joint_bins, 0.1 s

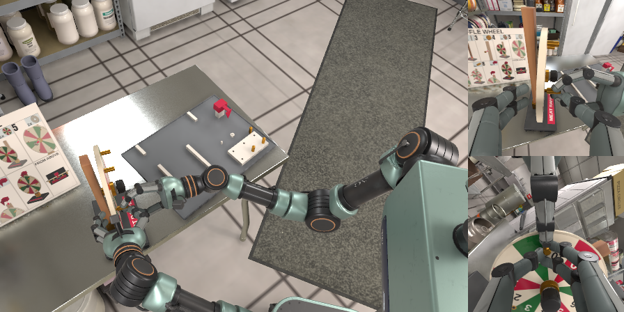R joints 23 -5 82 66 -36 -39, 729 -70 253, 82 56 3, 24 -40 88, 0, tips 0 -9 145, 12 10 147, -12 -3 142. L joints 45 -12 69 36 -71 42, 733 -31 271, 50 -73 -47, -82 -57 0, 51, tips 0 34 146, 12 -34 147, -12 -34 147. Torso joints 762. Base. Camera 438 333 1127, 6 -58 -81, -98 -20 8

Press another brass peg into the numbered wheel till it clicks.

128 128 128 128 128 128 0 128 128 128 128 128 128 128 128 128 127 128 129 127 128 128 106 128 128 128 128 128 128 128 128 128 128 128 128 128
